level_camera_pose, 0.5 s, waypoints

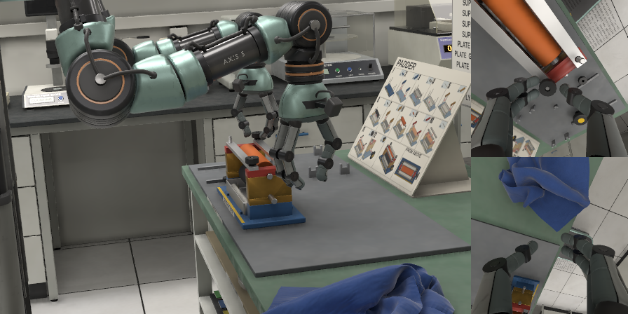R 97 316 1193, 0 100 0, -84 0 -55, 36, tips 0 -27 145, 12 26 147, -12 26 147. L 29 357 1761, 0 100 0, -84 0 55, 32, tips 0 25 145, 12 -24 147, -12 -24 147. Base. Camera 1332, -1 23 97, 100 5 0
R524579548500600500416500445036t500500500i500500500m500500500 L507589690500600500416500555032t500500500i500500500m500500500 B500500500

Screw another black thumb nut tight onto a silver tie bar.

Rt500501500 L507589690500600500416500446031i500499500
